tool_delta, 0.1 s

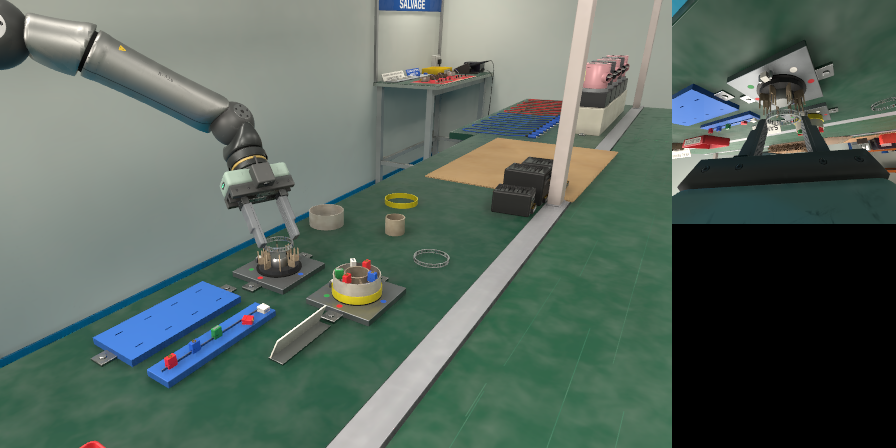R -100 318 742, 38 71 -60, 85 0 53, 48. Base. Camera 386, -1 37 93, 100 1 0

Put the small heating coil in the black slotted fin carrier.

R503500501500500500497 B500500500
